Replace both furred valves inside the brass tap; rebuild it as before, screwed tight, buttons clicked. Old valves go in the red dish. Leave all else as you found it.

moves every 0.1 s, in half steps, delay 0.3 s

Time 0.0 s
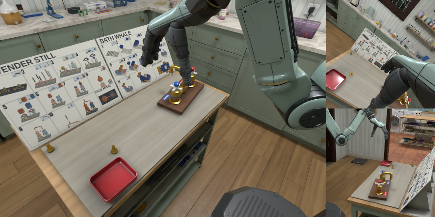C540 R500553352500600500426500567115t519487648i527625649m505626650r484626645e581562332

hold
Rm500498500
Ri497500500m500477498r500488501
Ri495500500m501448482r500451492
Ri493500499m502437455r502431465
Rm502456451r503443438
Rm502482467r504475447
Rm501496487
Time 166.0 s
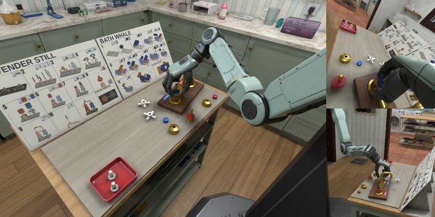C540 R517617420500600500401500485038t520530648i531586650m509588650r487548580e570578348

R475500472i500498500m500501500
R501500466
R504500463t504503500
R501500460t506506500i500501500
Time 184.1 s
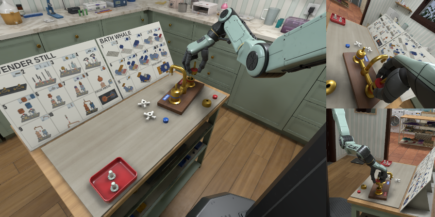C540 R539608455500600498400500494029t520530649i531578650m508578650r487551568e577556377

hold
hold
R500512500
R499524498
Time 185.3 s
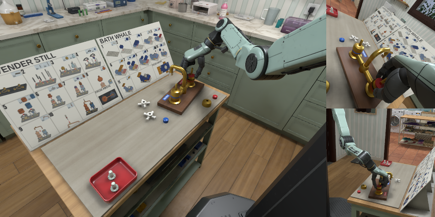C540 R537616456500600500400500505029t519530649i531577650m508578650r487551568e577559374

R500502500500562500500
R500500500502558499500
R500500500502536499500
R500500500500512500500
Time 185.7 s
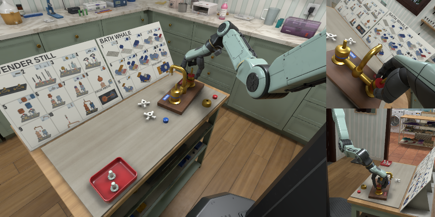C540 R537616456500600500410500544028t519530649i531577650m508578650r487551568e577569363

hold
hold
R500502500t502510498i499496499m500494498
R500504500t499500500i500499500m500499500
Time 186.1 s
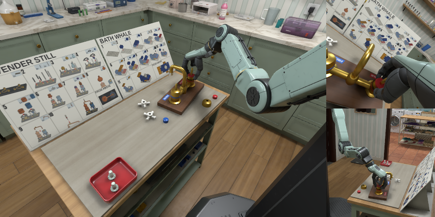C540 R537616456500600500426500567028t519530649i531577650m508578650r487551568e576574356

Rt500499500i500501500m500501500
hold
Rt500500499i500501500m500501500
R502502499i500501500m500501500
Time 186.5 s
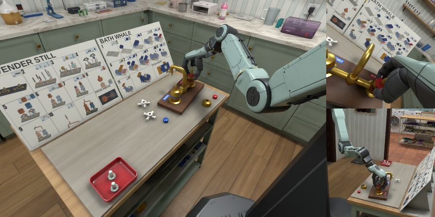C540 R537616456499600500426499567030t519529649i531578650m508578650r487551568e576574356

R508496506t500497500i500504500m500504500
R513492515t500496501i500505500m500504500
R501494525t500498501
R487498527t500501500i500501500m500501500
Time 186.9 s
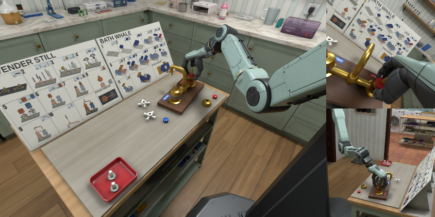C540 R537617456500600500426500567033t519528648i531579650m508580650r487551568e576574356

R484500502i500501500m500501500r500498505
R483498478t501504500r500498506
R475498472t503506500
R470498475t505507500
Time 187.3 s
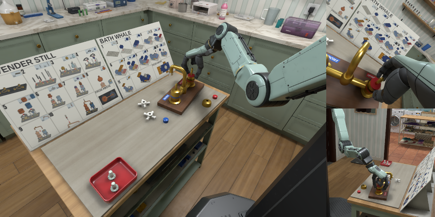C540 R538616461500600500426500567042t518523649i531584650m508584650r487551568e576571360

R490500465t506510499
R516500460t505511499
R531500485t502504499r500500501
R533498522t499499500r500499503
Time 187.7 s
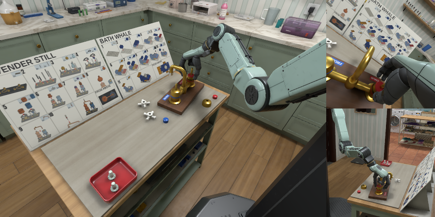C540 R534616456500600500426500567045t517521649i531585650m508585650r487549573e574573356

R538502537t498497500
R534502538m500494498
R503500534i498496499
R470498527
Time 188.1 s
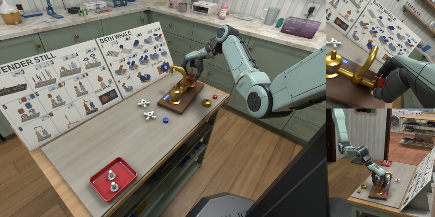C540 R538616454500600501425499566038t521530648i531585650m508590651r487549575e576575354

R463498502i499498500m500501500r500500501
R475500478r500500502
R473500470
R470500473t506506500
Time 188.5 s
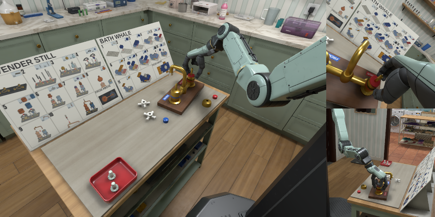C540 R539616461499600500425500567038t519527648i530584650m508584649r487548576e576571360

R490500465t506509500i500501500
R516500460t505510499
R532502487t501504500
R533500522t499499500r500500501
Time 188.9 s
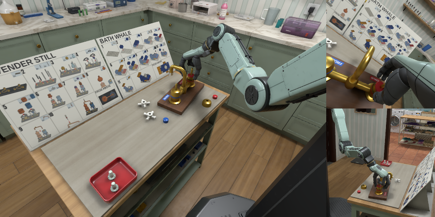C540 R534616456500600500426500567044t517521649i530584650m508585650r487548578e574573356

R538500537m499496499
R536502538m499494499
R503500534t499499500i500496500m500496500
R468498528m500499500
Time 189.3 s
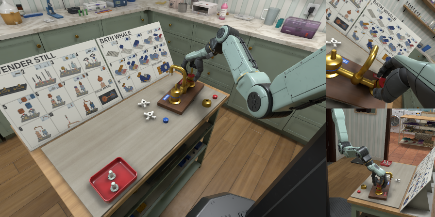C540 R538616453499600501425499566039t521530649i530585650m509590651r487548578e576575354

R463498502
R477500477m500501500
R473500472t503504500
R470500475t505506500
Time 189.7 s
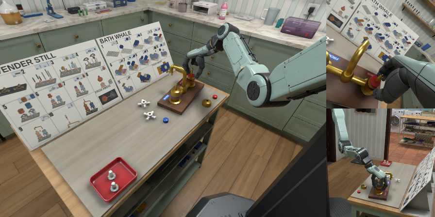C540 R538616461499600500425500567038t519527649i531585650m508584650r487548579e576571360

R490500465t506509499
R516500460t505510499
R532502487t502504499
R533500522t499499500
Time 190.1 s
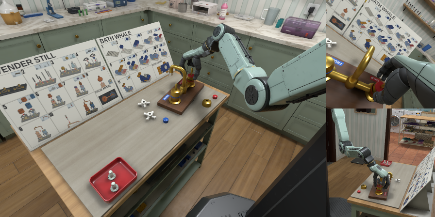C540 R534616456500600500426500567044t517521649i531584650m508585650r487548579e574573356

R538500537
R536502538i500501500m499494499
R504502536t499499500i499497499m500496499
R470500527i498495499m500499500
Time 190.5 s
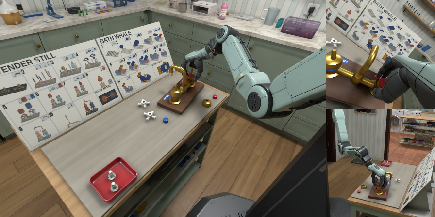C540 R538616453500600501425499566038t521530648i531584650m509590651r487548579e576575353

R465498502
R475500478m500501500
R472500473
R470498475t505506500i501501500
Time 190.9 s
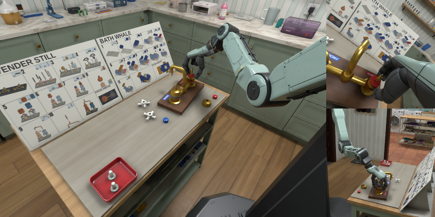C540 R539616461499600500425500567038t519527648i531585650m508584650r487548579e576571360

R490500465t506509500
R513500459t505510499
R532502487t502504500
R536500523t499499500r500500501
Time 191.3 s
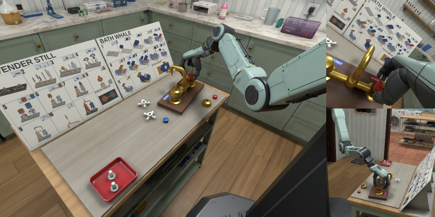C540 R534616456500600500426500567044t517521649i530584650m508585650r487548579e574573356

R538500539
R533502536m499494499
R502500535t499499500i499496499m500496499
R470498527m500499500
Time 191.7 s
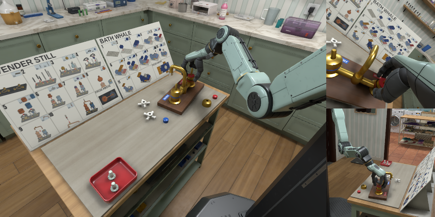C540 R538616454500600501425499566039t521530649i531585650m509590651r487548579e576575354

R465498502
R477500477m500501500
R473500472t503504500
R470500475t505506500i500500501
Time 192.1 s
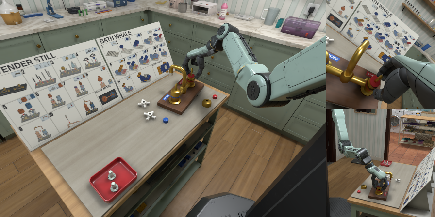C540 R538616461499600500425500567038t519527649i531585650m508584650r487548580e576571360

R488500466t506509499
R513500459t505510499
R532502487t502504499
R535500521t499499500
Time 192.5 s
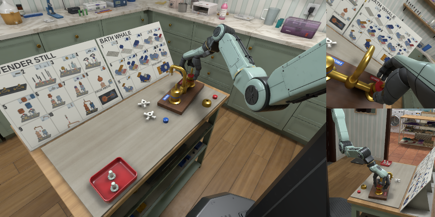C540 R534616456500600500426500567044t517521649i531584650m508585650r487548580e574573356

R538500537
R535502536t498498501m499494499
R512502521i499497499m500496499
R485500504t500499500i499495499m500499500
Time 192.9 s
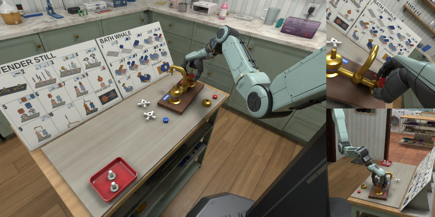C540 R538616453500600501425499566038t521530648i531584650m509590651r487548580e576575353

R474498491i499495499
R479500485m500501500
R489500491i499500500
R497500497i500501500
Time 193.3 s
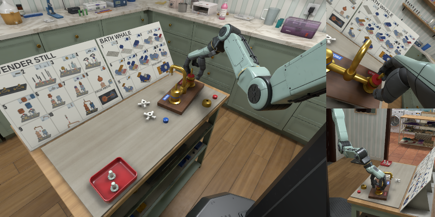C540 R540617458499600500425500567038t519528649i531586650m508584649r487548580e577573358

hold
hold
R508498508
R513498517
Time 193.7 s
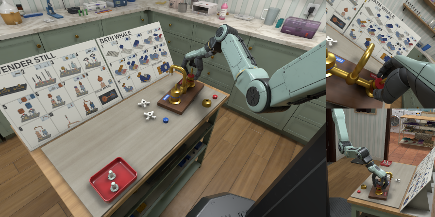C540 R537617456500600500426500567038t520527649i530584650m508585649r487548580e576574356

R503498524
R488500524
R484500502
R483498478t500503500
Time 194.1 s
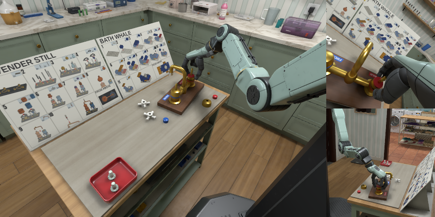C540 R539616458500600500426500567038t520527649i531584650m508585649r487548580e576573357

R473500472t502506499
R470500475
R490500465t505509499
R516500460t504510499
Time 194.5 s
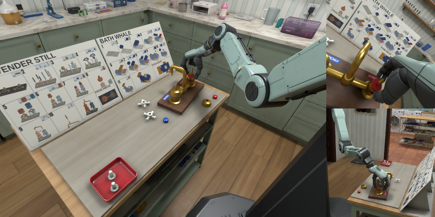C540 R537616459500600500426500567043t516523649i531584650m508585649r487548580e575572358

R532500487t501504500
R533498522t499499500
R538502537
R536502538t499498500m499493499
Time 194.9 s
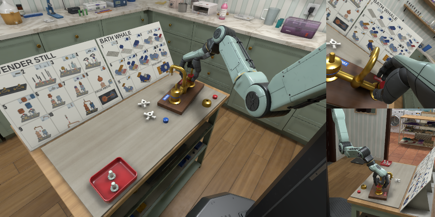C540 R535617452500600500426500567036t521529648i531584650m508585650r487548580e575576352

R505502534499502498500
R470500527i499494499m500499500
R463498502i500497500m500501500
R475498478i500500501
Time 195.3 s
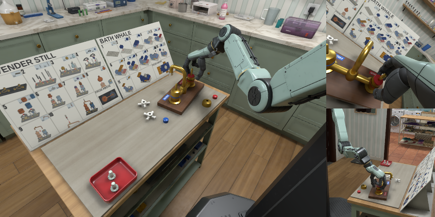C540 R541616458499600500425500566039t520529648i532589650m508585650r487548580e578573357

R473500472t503504500i500501500
R470500475
R490500465t506508500
R515500458t504509500
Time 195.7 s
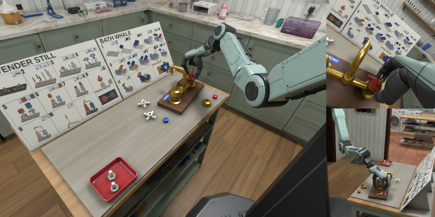C540 R537617459500600500426501567042t515523648i531584650m508584650r487548580e575572358

R532502487t501504500
R533500522t499499500
R540500539m500495499
R536502538m500493499
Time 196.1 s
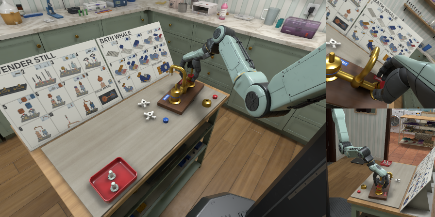C540 R535617452500600500426500567037t521529649i531585650m508585650r487548580e575576352

R503502534
R470500527i499494500m500499500
R465498502m500501500
R475500478i500499500
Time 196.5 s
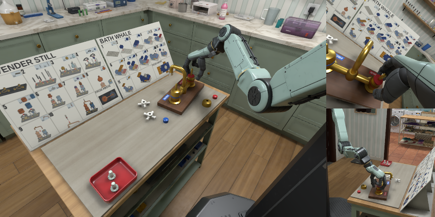C540 R541617458500600500425500567040t520528649i532589650m508585650r487548580e577573357

R473500472i500501500
R470498475t505506500
R490500465t505508499
R516500460t504509499
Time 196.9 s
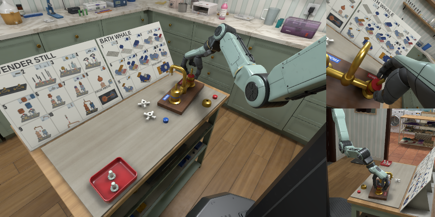C540 R537617459500600500426501567042t516523649i531584650m508584650r487548580e575572358

R532502487t501503499
R533500522t499499500
R540500539
R536502538m499493499
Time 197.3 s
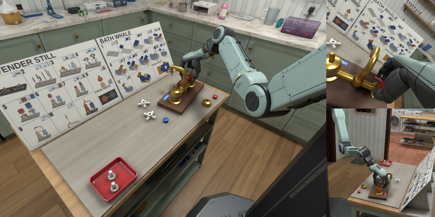C540 R535617452500600500426500567037t521529648i531585650m508585650r487548580e575576352

R503500534i499496499m499495499
R470500527i499494499m500499500
R465498502m500501500
R477500477i500499500
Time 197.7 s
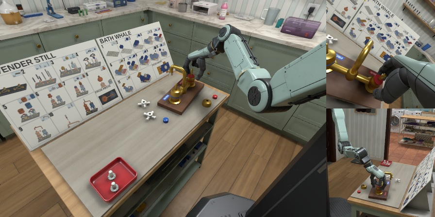C540 R541617458500600500425500567040t520528648i532589651m508585650r487548580e577573357

R473500472i500501500m500501500
R470500475t505505500
R490500465t505508500
R516500460t504509499
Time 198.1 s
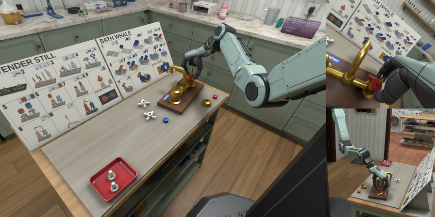C540 R537617459500600500426501567041t516524649i531584650m508584650r487548580e575572358

R532502487t501503500
R533500522t499499500
R540500539
R536502538m499493498
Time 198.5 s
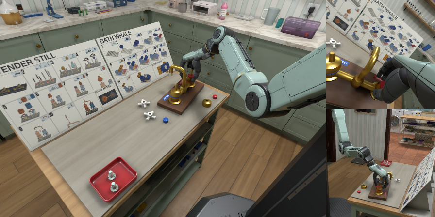C540 R535617452500600500426500567037t521529649i531585650m508585650r487548580e575576352

R503500534i499496500
R470500527i499494499m500499500
R465498502m500501501
R475500478i500499500
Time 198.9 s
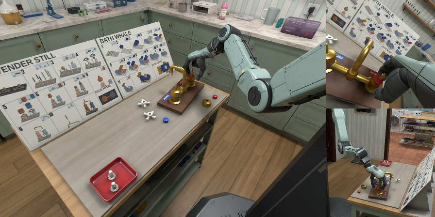C540 R541617458500600500426500567040t520528649i531589650m508585650r487548580e577573357

R473500472i500501501
R470500475t505505500
R490500465t507508500
R515500458t505509499
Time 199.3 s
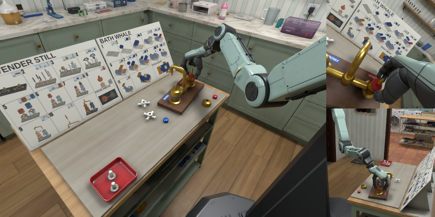C540 R537617459500600500426501567042t515523649i530584650m508585650r487548580e575572358

R532502487t501504499
R534500524t499500500
R540500539t498498500m500495498
R537502535i500500499m500493497
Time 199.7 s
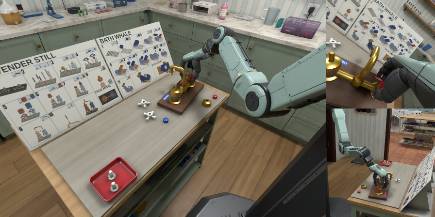C540 R535617452500600500426500567037t521529649i531585651m508585650r487548580e575576352

R512500521i499496499
R485498504i499493498m500499500
R474498491i499494499m500501501
R479500485i500496499
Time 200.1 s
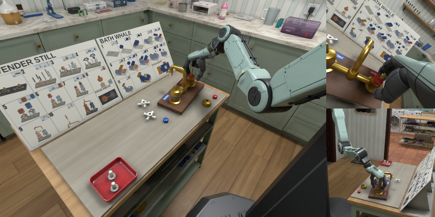C540 R541617457500600500425500567040t520528649i531590651m508585649r487548580e578573357

R488500489
Ri500500501
Ri500502501
hold
